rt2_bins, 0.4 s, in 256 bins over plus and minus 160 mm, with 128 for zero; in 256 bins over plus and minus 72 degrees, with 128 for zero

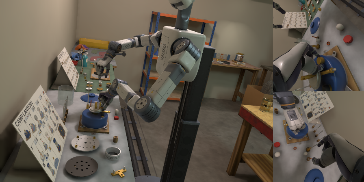R 443 -217 1063, 0 0 -100, 71 70 0, 27, tips 15 18 124, 15 77 126, 6 44 74, -10 40 66, -22 39 60. L 431 -39 917, 36 7 -93, -18 98 1, 13, tips 16 -27 124, 15 -66 125, 7 -45 63, -10 -41 56, -22 -42 51. Base. Camera 513 1325 1538, -19 -92 -33, -98 14 15

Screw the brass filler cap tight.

0 128 128 128 128 128 128 182 128 128 128 128 128 128 128 128 128 128 128 128 128 128 128 129 127 128 128 128 196 215 128 129 128 128 127 128 128 129 129 128 128 128 128 128 128 128 128 128
